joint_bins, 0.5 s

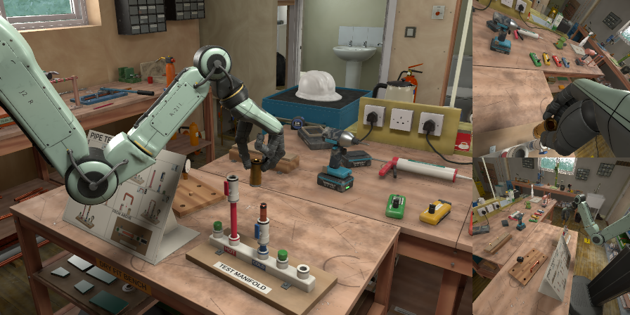R joints 48 17 117 -7 -104 10, 434 -396 1141, -5 9 -99, 47 -87 -10, 18, tips 19 35 148, 31 73 150, 8 73 149, -14 52 67. Torso joints 834. Base. Camera -436 -675 1516, 87 33 -37, 35 -94 -2

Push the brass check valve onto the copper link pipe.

153 127 129 146 130 103 7 128 128 128 128 128 128 128 128 128 128 128 128 128 128 128 128
